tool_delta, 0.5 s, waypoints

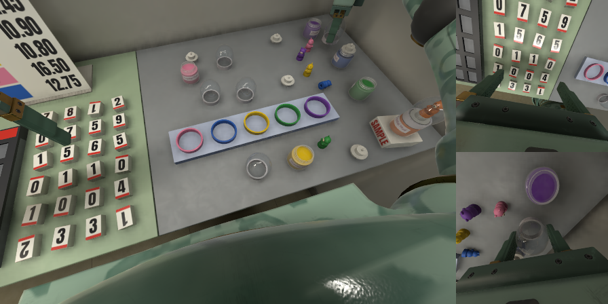R 341 339 570, 17 99 -3, 49 -6 87, 58. L -315 228 107, 0 100 1, 96 0 29, 110. Base. Camera 1191, 0 92 40, 100 0 0

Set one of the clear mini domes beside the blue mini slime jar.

R504498524500500500491 L500500500 B500500500
